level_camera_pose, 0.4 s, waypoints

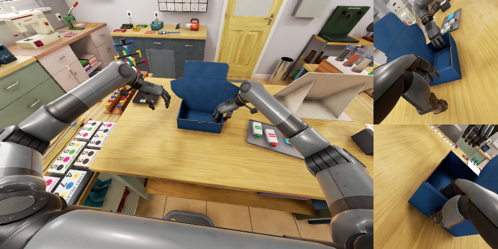R 195 523 460, 1 100 -1, -99 2 10, 3, tips 16 43 122, 25 63 124, 6 62 123, -14 61 120. L -135 420 469, 8 100 1, -97 8 -23, 51, tips 17 -13 124, 27 -81 125, 6 -81 124, -16 -81 121. Base. Head 7 50. Camera 563, 0 77 64, 100 0 0
R549631365501600499401502510003t500500500i500500500m500500500r500500500 L466605367508600501403508477051t500500500i500500500m500500500r500500500 B500500500 E500500

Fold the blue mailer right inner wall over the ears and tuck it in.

R549631365502600499401502510007t500499500i500502500m500501500r500501500 L466605367508600501403508477052
